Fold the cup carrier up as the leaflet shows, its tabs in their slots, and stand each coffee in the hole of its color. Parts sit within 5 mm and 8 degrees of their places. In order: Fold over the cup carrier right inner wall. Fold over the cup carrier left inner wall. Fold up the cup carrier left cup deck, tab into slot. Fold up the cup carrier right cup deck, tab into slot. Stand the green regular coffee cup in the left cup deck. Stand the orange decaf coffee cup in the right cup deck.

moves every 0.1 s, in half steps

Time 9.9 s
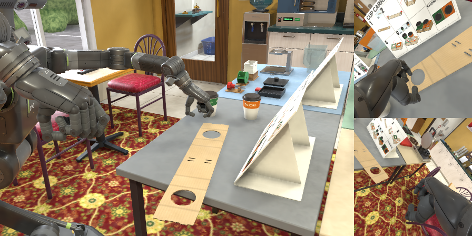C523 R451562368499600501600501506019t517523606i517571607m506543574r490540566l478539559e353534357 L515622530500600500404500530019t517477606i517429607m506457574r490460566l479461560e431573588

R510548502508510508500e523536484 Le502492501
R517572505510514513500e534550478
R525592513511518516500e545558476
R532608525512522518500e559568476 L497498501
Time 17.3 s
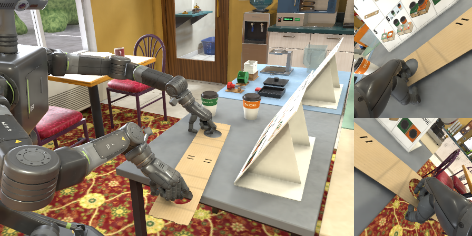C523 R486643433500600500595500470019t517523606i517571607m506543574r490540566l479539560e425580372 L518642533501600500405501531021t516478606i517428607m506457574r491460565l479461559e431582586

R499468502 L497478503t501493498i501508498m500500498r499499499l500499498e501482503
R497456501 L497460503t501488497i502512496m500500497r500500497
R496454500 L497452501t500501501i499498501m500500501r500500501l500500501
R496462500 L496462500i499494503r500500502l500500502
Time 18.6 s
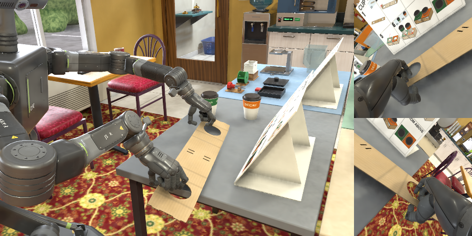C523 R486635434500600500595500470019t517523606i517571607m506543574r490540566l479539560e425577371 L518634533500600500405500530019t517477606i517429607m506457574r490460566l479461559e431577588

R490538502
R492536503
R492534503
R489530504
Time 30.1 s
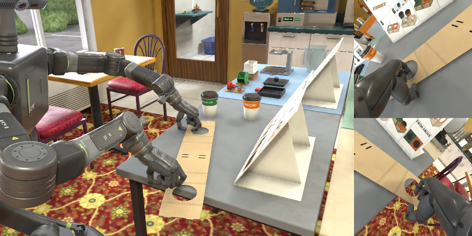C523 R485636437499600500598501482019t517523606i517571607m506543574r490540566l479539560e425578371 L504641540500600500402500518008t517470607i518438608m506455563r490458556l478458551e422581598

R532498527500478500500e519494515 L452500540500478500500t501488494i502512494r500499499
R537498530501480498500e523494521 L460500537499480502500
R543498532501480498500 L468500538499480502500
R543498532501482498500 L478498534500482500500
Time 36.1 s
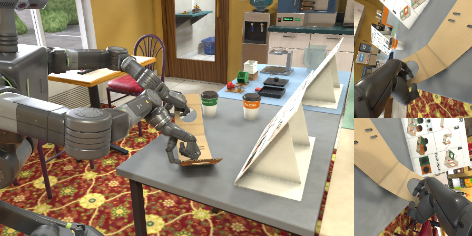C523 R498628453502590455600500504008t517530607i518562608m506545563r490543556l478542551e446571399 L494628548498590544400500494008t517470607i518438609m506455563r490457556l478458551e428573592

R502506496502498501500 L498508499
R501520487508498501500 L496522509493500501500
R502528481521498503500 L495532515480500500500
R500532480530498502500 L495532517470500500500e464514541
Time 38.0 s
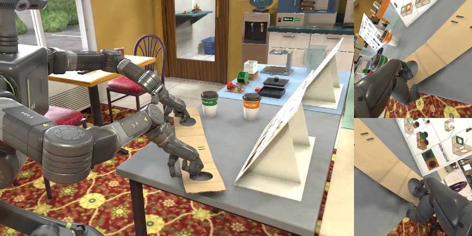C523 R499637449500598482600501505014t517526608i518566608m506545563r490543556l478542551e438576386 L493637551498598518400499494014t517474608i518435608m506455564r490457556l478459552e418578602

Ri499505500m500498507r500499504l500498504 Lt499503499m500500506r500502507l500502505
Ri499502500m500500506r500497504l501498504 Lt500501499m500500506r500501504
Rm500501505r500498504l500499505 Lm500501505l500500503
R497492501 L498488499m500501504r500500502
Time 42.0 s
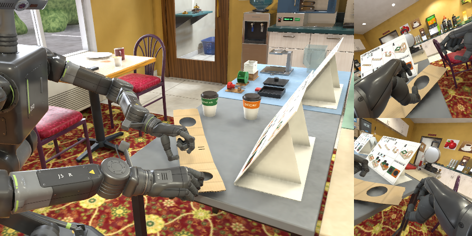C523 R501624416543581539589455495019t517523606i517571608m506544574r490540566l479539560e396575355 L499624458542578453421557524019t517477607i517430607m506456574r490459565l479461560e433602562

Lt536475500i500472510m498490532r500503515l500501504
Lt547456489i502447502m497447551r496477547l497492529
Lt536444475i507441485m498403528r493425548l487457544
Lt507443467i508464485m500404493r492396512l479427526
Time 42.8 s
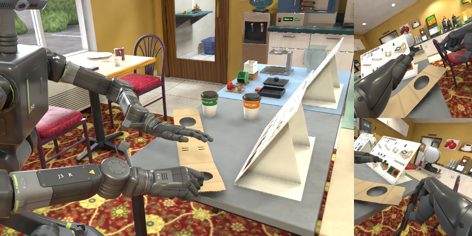C523 R501624416543581539589455495019t517523606i517571608m506544574r490540566l479539560e396575355 L499624458542578453421557524026t560399576i525362602m504354609r483363605l459385593e433602562

Lt488529514i491569527m500588501r504570510l506535512
Lt477540507i495578513m502589463r506593476l515570494
Lt468541495i499552502m503554453r506570450l515565467
Lt476530492m502516470r503527455l505538459
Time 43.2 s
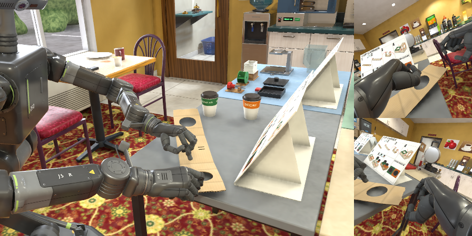C523 R501624416543581539589455495019t517523606i517571608m506544574r490540566l479539560e396575355 L499624458542578453421557524000t536438586i517443627m506454587r489457587l472453588e433602562

Lt487515495r501503480l505509473
Lt495506498i500503499m500501494r500500494
Lt497503499i500505499l501499496
Rt513507503i500507503m500500505r500500501
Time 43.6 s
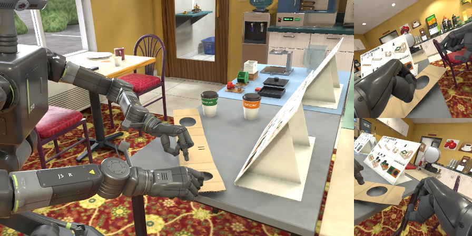C523 R501624416543581539589455495019t517523606i517571608m506544574r490540566l479539560e396575355 L499624458542578453421557524000t522455581i517449625m506457575r490460566l477462561e433602562

Rt536525501i500531509m498511532r499500517l500499504
Rt547544489i502558499m497554551r496527548l496508529
Rt536556474i506559487m498597528r492579546l488542544
Rt506557466i508538481m500596493r493597514l478576524
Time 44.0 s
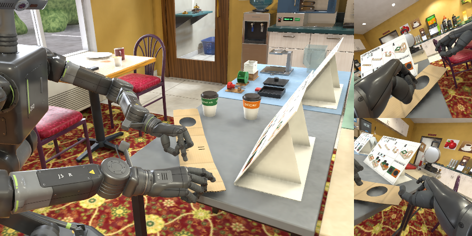C523 R501624416543581539589455495026t561554604i517617614m503574622r488551604l480541580e396575355 L499624458542578453421557524000t521456580i517453624m506457575r490460566l477461560e433602562

Rt490540474i508512491r496575483l485574495
Rt489519487i505505495m501511492r500523488l494537486
Rt494502502i499492509m500495504r501503497l500509493
Rt497485511i491462525m499454520r501475514l500496503
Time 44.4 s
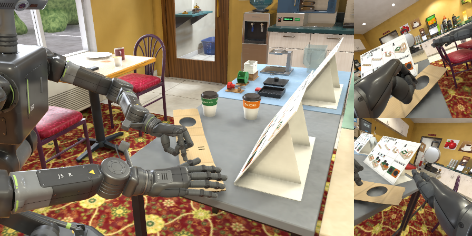C523 R501624416543581539589455495026t559602575i526640601m504646609r483636606l459617591e396575355 L499624458542578453421557524000t521456580i517453624m506457575r490460566l477461560e433602562

Rt488470514i490429528m500412501r504433510l506465514
Rt477459507i495422514m502408464r506410476l514430497
Rt468457495i500448501m503445454r506432452l516432469
Rt478471494i501477497r503473454l507459459
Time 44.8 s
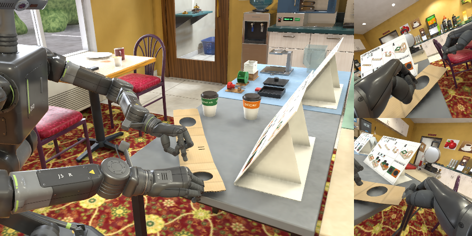C523 R501624416543581539589455495000t541568588i516564628m505549596r488552601l473561599e396575355 L499624458542578453421557524000t521456580i517453624m506457575r490460566l477461560e433602562

Rt486484494i500494499m501497491l505491472
Rt495497498i500497499m500499494r500500492l503499492
R499500502t497497499m500500495l501501496 L497498501
R503508503i501496499 L500504496
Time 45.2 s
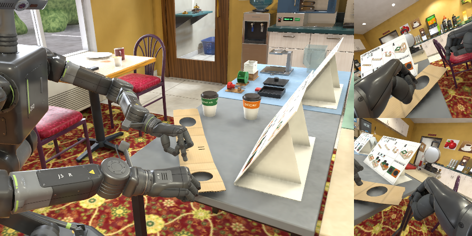C523 R501624416543581539589455495000t522546581i517550625m506543576r490540566l477538562e396575355 L499624458542578453421557524000t521456580i517453624m506457575r490460566l477461560e433602562

R503518508500498500500 L501512492501498498500
R502530514l500500499 L501520492
R500538520i500499500 L498522495
R497542523 L499522497
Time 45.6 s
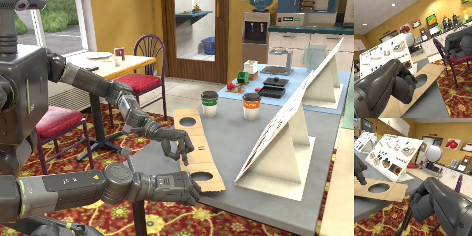C523 R502629417542581540589456496000t521544581i518548625m506543575r490540566l478539560e398579356 L499627457543578454421557524000t521456580i517453624m506457575r490460566l477461560e432605560

R497538523 L499520497e497508492
R497530521 L499520497
R497520521 L498518499
R497510516 L496516498
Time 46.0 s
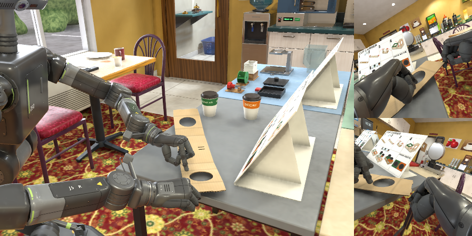C523 R501637422542581540589456496000t521544581i518547624m506543575r490540566l478539560e400585358 L500632456543578454421557523000t521456580i517453624m506457575r490460566l477461560e431607558

R498502514 L498512499
R498498510 L499512497
R498498510 L499512497
R499496508 L499514497
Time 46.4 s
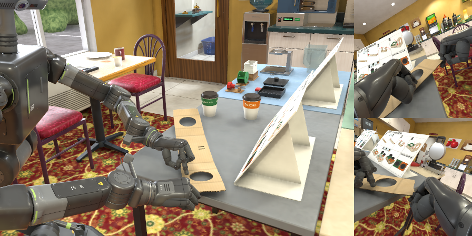C523 R501638424543581540589455496000t521544581i518547624m506543575r490540566l478539560e401586359 L500635455543578454421557523000t521456580i517453624m506457575r490460566l477461560e430608557

R498494510 L498518499
R498492510 L498520499
R498490510i499502501 L498522499
R497484512 L497520501
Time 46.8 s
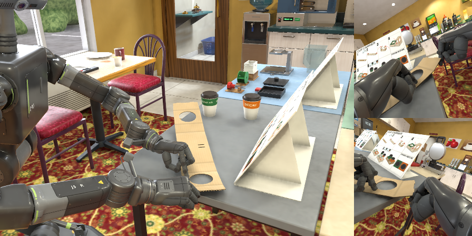C523 R501637424542581540589456495000t521544581i517547624m506543575r490540566l478539560e401586359 L500637455543577454422558523000t521456580i517453624m506457575r490460566l477461560e429610556

R499480513 Li500498501
R501476513e507486499
R501474513i500499500e507484499
R498470519e509486500
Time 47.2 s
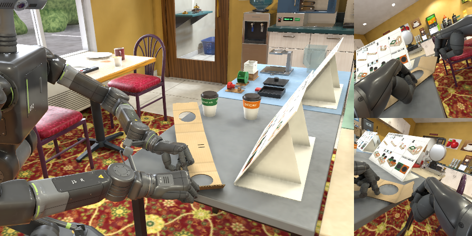C523 R501634427543581540589455496000t521544581i517549625m506543575r490540566l478539560e402584359 L499638455543577453422558523000t521456580i517451625m506457575r490460566l477461560e429611556

R498472525i500499500 Li500501500
R497480531
R497484536
R496492538i500501500 Li500501499
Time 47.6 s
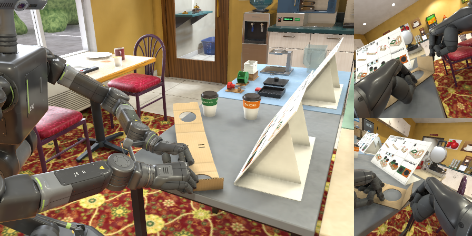C523 R501630432542581540589456495000t521544581i517547624m506543575r490540566l478539560e404584359 L499638455543577453422558523000t521456580i517451625m506457575r490460566l477461560e429611556

R498496539
R497502536i500499500
R496506533i500500501
R496510529
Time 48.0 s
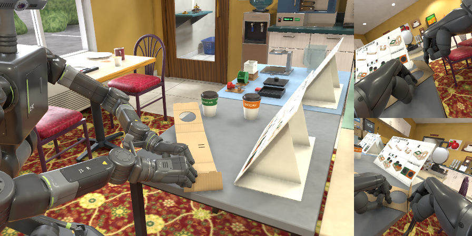C523 R500630438543581540589455496000t521544581i517547624m506543575r490540566l478539560e407586362 L499638455543577453422558523000t521456580i517452624m506457575r490460566l477461560e429611556

R498514525i500501500
R498516523
R498520519
R497520516i499503501
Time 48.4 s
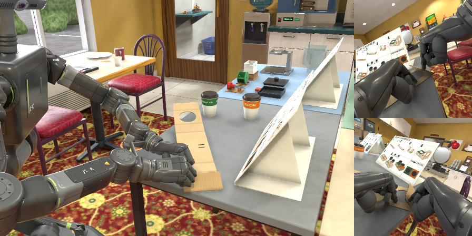C523 R500632442543581540589455496000t521544581i517547624m506543575r490540566l478539560e409590364 L499638455543577453422558523000t521456580i517452624m506457575r490460566l477461560e429611556

R497522512 L499508502
R499522508 L499500502
R500522504 L498490504i499499500
R499518502 L498478514e509480515
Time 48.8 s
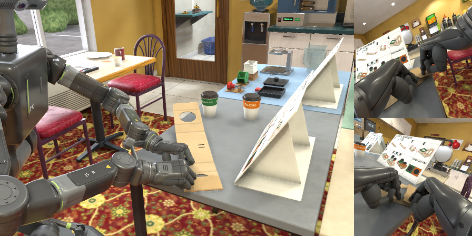C523 R500637444542581540589455496000t521544581i517548625m506543575r490540566l478539560e410592365 L499638455543578454421557523000t521456580i517453624m506457575r490460566l477461560e429611556

R499514502 L498468525e509474528
R497514501 L498460539i500499500
R497516501 L496462544
Ri500501500 L498468545i500499500
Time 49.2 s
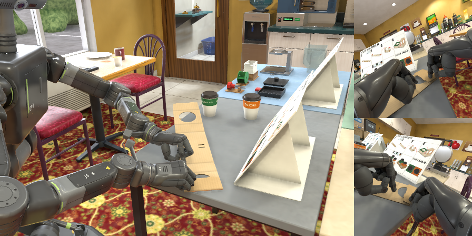C523 R500637444543581540589455496000t521544581i517549625m506543575r490540566l478539560e409593366 L499632460543578454421557523000t521456580i518454624m506457575r490460566l477461560e430606563

R500516500 L498480534i500499500
R500514500 L499490522
R500510500499500502500i500501500 Li500499500
R498508499 L499498502
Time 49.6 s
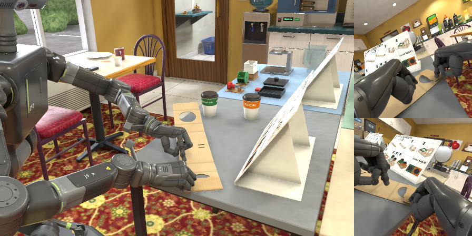C523 R500637444543581540589454496000t521544581i517548624m506543575r490540566l478539560e409593366 L499629466543578454421557523000t521456580i518455624m506457575r490460566l477461560e430604568

R498504499e504492500
R497492497 Li500499500
R498480495 Li499497501
R499470488i499502501
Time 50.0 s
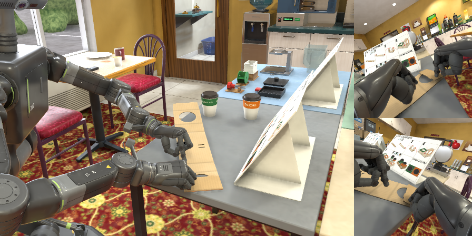C523 R500636444543581540589455496000t521544581i518547624m506543575r490540566l478539560e410591365 L499629466543578454421557523000t521456580i518455624m506457575r490460566l477461560e430604568

R499470482 Li500498501
R499474478i499504501 Li500498501
R501476474i499502501
R500478471
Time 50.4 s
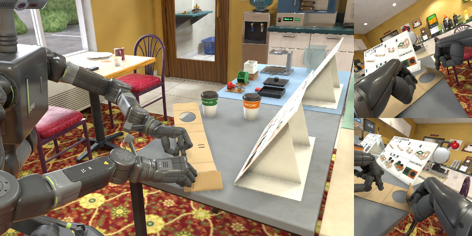C523 R500631439543581540589455496000t521544581i517548625m506543575r490540566l478539560e408587362 L499629466543578454421557523000t521456580i518453624m506457575r490460566l477461560e430604568

R500478471
R500480471i500499500
R499480473 L498498505
R486474483 L497496523499498502500
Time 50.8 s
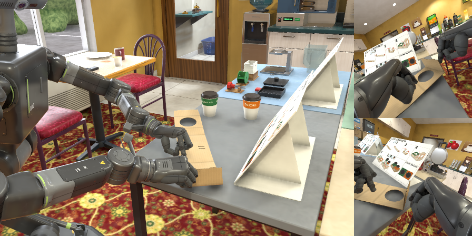C523 R500627433543581540589455496000t521544581i517548625m506543575r490540566l478539560e405583360 L499629466543578454421557523000t521456580i518453624m506457575r490460566l477461560e430604568

R469462497 L495492546499496502500e491492535
R454448519498498499500 L491488575498492504500e483488558
R449444541499496497500 L488486595497490503500e472486573
R460460574501494498500 L487486608497488503500e463484582
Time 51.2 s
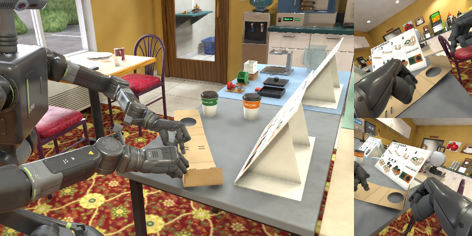C523 R494620434543581540589455497000t521544581i517547624m506543575r490540566l478539560e401579357 L498628476543578455419556520000t521456580i518453624m506457575r490460566l477461560e426602578

R479482600501492498500 L487486612498486504500e457480582
R495498614499490497500 L488488611498486505500e454478578
R501500616500490496500e576544556 L489486613498488505500e451474577
R501502616500490496500e575542562 L487486612498488505500e447470575
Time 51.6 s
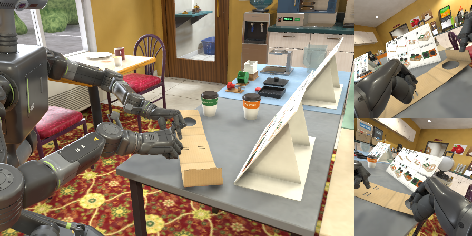C523 R491617456542580543588453502000t521544581i517547624m506543575r490540566l478539560e413586365 L495625500545579458416553511000t521456580i518453624m506457575r490460566l477461560e417598594

R500504618498488495500e574542570 L486484614498488504500e441466572
R501506616498488495500e567540576 L487484612498486504500e440464565
R502510615498486495500e563538580 L487486612498486505500e437462562
R504508614498486495500e559534583 L487484612498488505500e437460557
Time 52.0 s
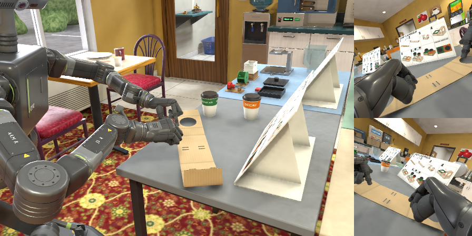C523 R491618479541579545586450510000t521544581i517547624m506543575r490540566l478539560e426593379 L493623523546579461414551502000t521456580i518453624m506457575r490460566l477461560e405591608

R504508614498486495500e554530585 L488486611498488504500e435458552
R503508615498488495500e550526590 L488484611498488504500
R502506613498488495500e543520591 L486486610498488504500
R502510613498486495500e537518593 L490490611498488504500
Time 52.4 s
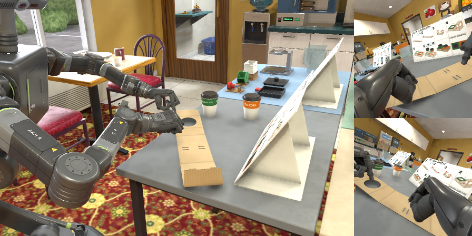C523 R492620499539579547584448517000t521544581i517547624m506543575r490540566l478539560e436598397 L491621542547580463413549495000t521456580i518453624m506457575r490460566l477461560e392583617

R504508614499486493500e533514593 L493496613498488504500
R505508612498488495500e529512596 L499504611498492504500
R503508611498488495500e524508598 L501510612498492504500
R503508606498488495500e518504593 L501512606498494504500
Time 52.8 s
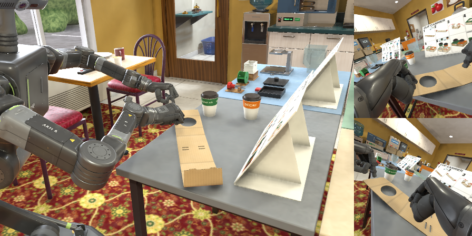C523 R493622522538579549580446526000t521544581i517547624m506543575r490540566l478539560e442601416 L490621565547581465412547489000t521456580i518453624m506457575r490460566l477461560e381576622

R504506600498488495500e513500589 L502512599499494502500
R502504580498490495500e507498573 L503510578
R502502555499492497500e503498552 L502508554500498500500
R501500527501496498500e501500527 L501502527
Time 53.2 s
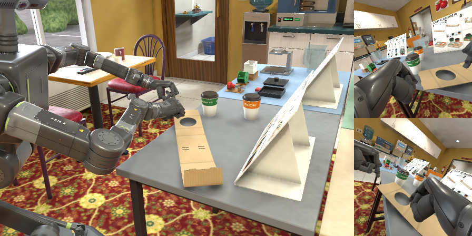C523 R494624541536578551576444533000t521544581i517547624m506543575r490540566l478539560e444600430 L491624583548581466412545485000t521456580i518453624m506457575r490460566l477461560e376573623

L499498508500498500500
hold
hold
L498498499500500500500
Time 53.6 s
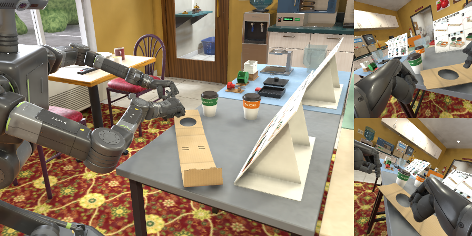C523 R494624543536578551575443533000t521544581i517547624m506543575r490540566l478539560e444600431 L491624585548581466412545485000t521456580i518453624m506457575r490460566l477461560e376573623

hold
hold
hold
L500496496
L499496493
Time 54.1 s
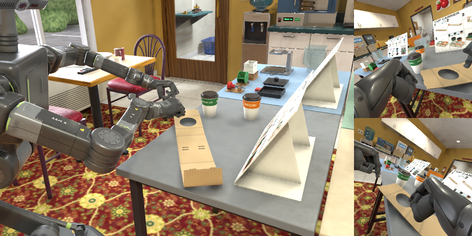C523 R494624543536578551575443533000t521544581i517547624m506543575r490540566l478539560e444601431 L491624585548581466412545485000t521456580i518453624m506457575r490460566l477461560e376573623

R498498495
hold
L499498497
hold
hold
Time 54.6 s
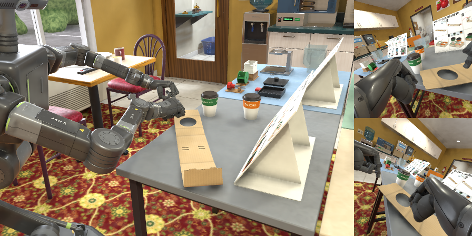C523 R494624542536578551575443533000t521544581i517547624m506543575r490540566l478539560e444601431 L491624585548581466412545485000t521456580i518453624m506457575r490460566l477461560e376573623

R500506511 L499508502
R500514520 L501520503
R498520519 L502534496
R499522506 L500538485
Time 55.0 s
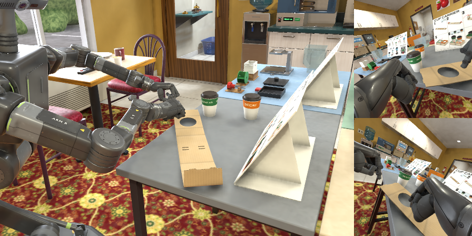C523 R494627545536578551575443534000t521544581i517547624m506543575r490540566l478539560e443602434 L491628585548581466412545485000t521456580i518453624m506457575r490460566l477461560e377576623

R499524502 L500540476
R500522500 L500536476
R497518501 L500530476
R497516501 L500522480
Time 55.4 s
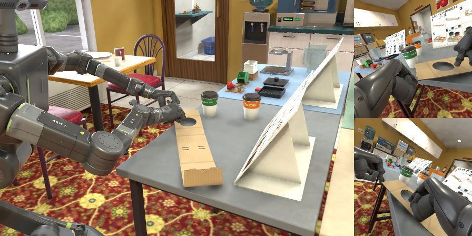C523 R494631546536578551575443533000t521544581i517547624m506543575r490540566l478539560e441605435 L492635581548581466412545485000t521456580i518453624m506457575r490460566l477461560e379583621

R497514501e497504507 L499510482
R499514502 L499502487
R499512502 L499498488
R497512501 L500496491
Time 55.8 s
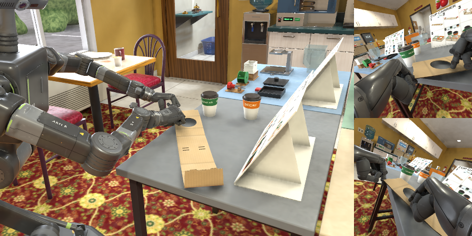C523 R494635547536578551575443533000t521544581i517547624m506543575r490540566l478539560e441606436 L492638578548581466412545484000t521456580i518453624m506457575r490460566l477461560e379585620

R497512501 L500496491
R497516501 L500494491
R497518501 L498492490i499499500
R498520499 L499490488
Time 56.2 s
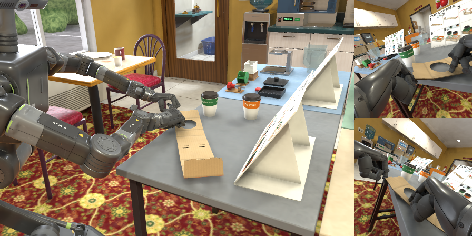C523 R494637547536578551575443533000t521544581i517548624m506543575r490540566l478539560e439608437 L492637577548581466412545484000t521456580i517453624m506457575r490460566l477461560e380585620

L499486488
L499482487i499498501
L501476487
L500472485
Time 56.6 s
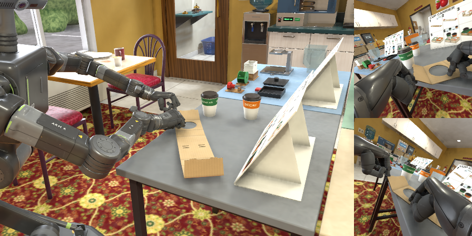C523 R494638547536577552575443533000t521544581i517548625m506543575r490540566l478539560e439609437 L492635576548581466412545484000t521456580i517452624m506457575r490460566l477461560e380584621

L501470478
L501472474
L501478468i499500500
L502484466i500501500
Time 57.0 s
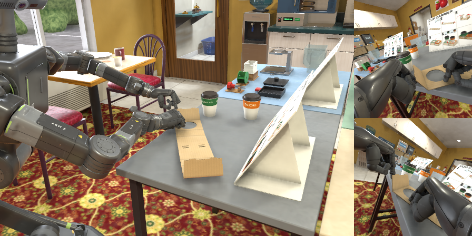C523 R494638547536577552575443533000t521544581i517548625m506543575r490540566l478539560e439609437 L492630572548581466412545484000t521456580i517451625m506457575r490460566l477461560e381582621

Ri500499500 L502490461
L501496463i499500500
L500502465i499500500
L499506467
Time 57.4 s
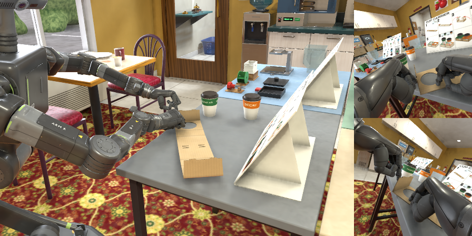C523 R494638547536577552575443533000t521544581i517549625m506543575r490540566l478539560e439609437 L493629566548581466412545485000t521456580i517452625m506457575r490460566l477461560e384584619

L501510472e514510493
L501514474i500501500
Ri500498499 L501518478
L499522482
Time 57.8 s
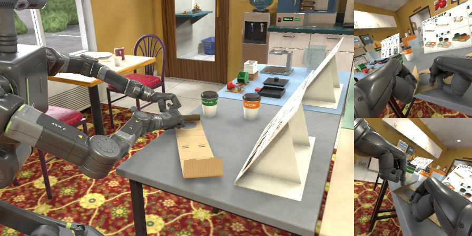C523 R494638547536577552575443533000t521544581i517549625m506543575r490540566l478539560e439609437 L493632560548581466412546485000t521456580i517451625m506457575r490460566l477461560e386587618

R500510500i501497499 L499524487
R500508500 L500524491
R499500497i501495498 L500524496
R500490496i500496499 L501522498i500502499
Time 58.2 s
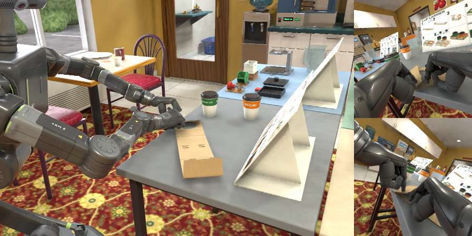C523 R494638547536578552575443533000t521544581i517549625m506543575r490540566l478539560e439609437 L493635558548581466412545485000t521456580i517451625m506457575r490460566l477461560e387590617

R501478487 L501518498
R500468476i500497499e514480473 L498514499i500503499
R500460461i500501500e515476461 L496512500i500502500
R501460452i500502501e514474454 L496514500i500502499
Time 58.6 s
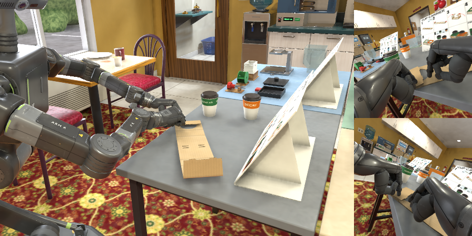C523 R494633543536578551575443533000t521544581i518545623m506543575r490540566l478539560e441606433 L493637557548581466412546485000t521456580i517452625m506457575r490460566l477461560e387591616

R502468455e511482457 L497514501i500501500
R502480466e507488466 Li500499500
R500490480 L497512501i500501500
L497510501i500499500
